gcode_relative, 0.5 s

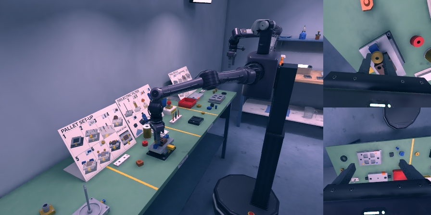R 333 -387 379, 0 0 -100, 0 100 0, 110. L 474 625 108, 0 0 -100, 82 -58 0, 28. Base. Camera -106 1502 766, 48 -78 -39, -85 -52 -2

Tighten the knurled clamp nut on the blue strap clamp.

T2 G91 G1 X0.2 Y-0.4 Z-0.1 A0.0 B0.2 C-61.7 S18.3
